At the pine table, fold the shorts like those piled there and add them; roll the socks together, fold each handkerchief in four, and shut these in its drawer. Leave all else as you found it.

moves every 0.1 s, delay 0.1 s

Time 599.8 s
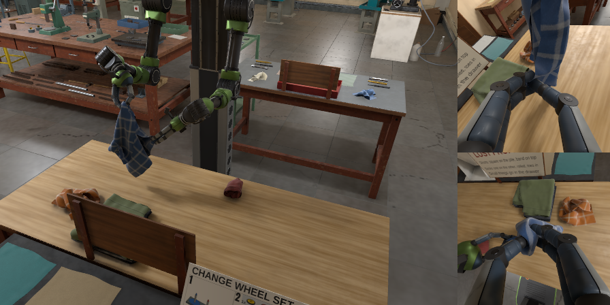C532 R395660591508576436402518509000t500493645i512503647m488503647e401663699 L431692581423554465488542590000t500500643i512494649m488498646e507666665

R503515500497498501500 L522474486483497490500
R504515500497498500500 L521473487483498490500
R504515499497498500500 L519472490484497490500
R505514498497498500500 L516471492484497490500
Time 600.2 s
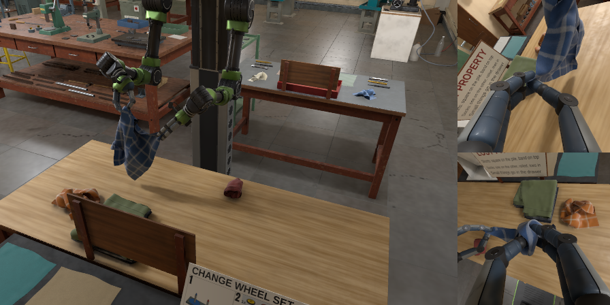C532 R396666590509574433402517505000t500493645i512503647m488503647e403664702 L439683575431554452491560579000t500500643i512494649m488498646e508666667

R506513498 L512470495483497490500
R507513499498498500500 L510470497483498490500
R508513499497498500500 L508469498483498490500
R509513499 L507467499483497491500
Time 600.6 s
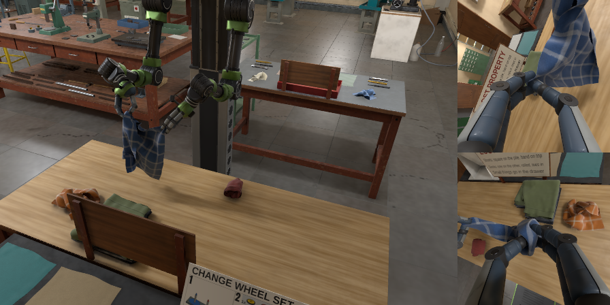C532 R398671589511572431402517503000t500493645i512503647m488503647e404665704 L443673573438550439497576566000t500500643i512494649m488498646e508667669

R509512498497499501500 L506465499483497491500
R509512498498499501500 L505463500483497491500
R509511498498498500500 L502462501484497491500
R510510498498498500500 L498462503486498492500
